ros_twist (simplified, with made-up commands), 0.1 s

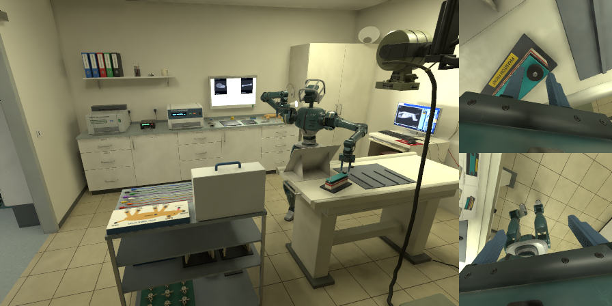R 319 -149 429, 0 0 -100, 0 -100 0, 110. L 487 495 118, 0 0 -100, -22 98 0, 40. Base. Camera 2361 906 876, -72 -61 -34, -64 77 -1

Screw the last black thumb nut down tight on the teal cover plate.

right_twist: {linear: {x: 0.000, y: 0.000, z: 0.000}, angular: {x: 0.00, y: 0.00, z: 0.00}}
right_gripper: {position: 0.110}
left_twist: {linear: {x: -0.139, y: -0.016, z: 0.009}, angular: {x: 0.00, y: -0.01, z: 0.65}}
left_gripper: {position: 0.044}
cmd_vel: {linear: {x: 0.000, y: 0.000}, angular: {z: 0.00}}
